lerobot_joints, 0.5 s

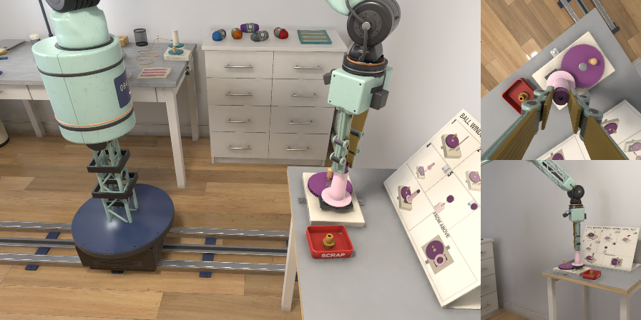R joints 30 60 71 0 49 -165, 871 -482 957, 0 0 -100, 71 71 0, 29. Torso joints 255. Camera 646 -1202 1457, -4 82 -58, 100 5 0
{"j1.pos": 29.8, "j2.pos": 60.0, "j3.pos": 70.9, "j4.pos": -0.1, "j5.pos": 49.3, "j6.pos": -164.8, "grip.pos": 17, "t1.pos": 254.8}

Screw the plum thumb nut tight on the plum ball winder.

{"j1.pos": 29.8, "j2.pos": 60.0, "j3.pos": 70.9, "j4.pos": -0.1, "j5.pos": 49.3, "j6.pos": -160.6, "grip.pos": 0, "t1.pos": 254.8}
